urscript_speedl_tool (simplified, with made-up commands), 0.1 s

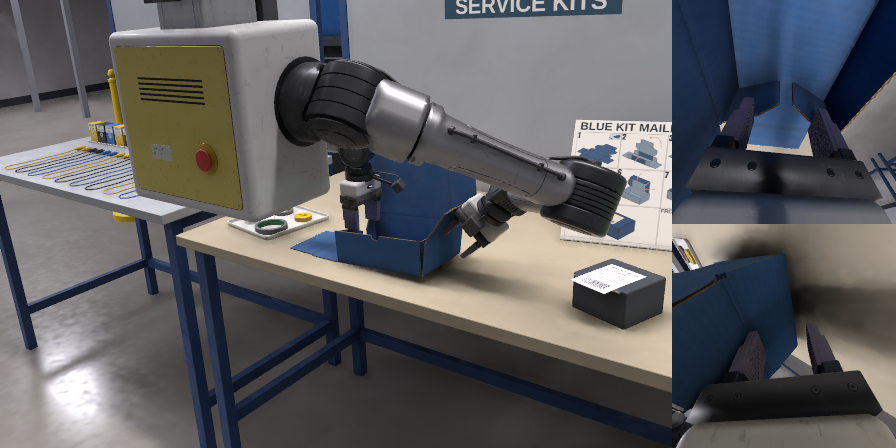R 230 531 1346, -54 72 45, 55 70 -45, 52. L 26 529 1516, -1 100 1, -65 0 -76, 68. Base. Camera 1416, -2 33 94, 100 7 0

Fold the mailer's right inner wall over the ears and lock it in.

right: speedl(in_tool([-0.002, -0.067, 0.047, -0.34, 0.00, 0.00]), a=5)
right: rq_move(107)
left: speedl(in_tool([0.000, 0.000, 0.000, 0.00, 0.00, 0.00]), a=5)
left: rq_move(70)
set_base([0.000, 0.000, 0.00])
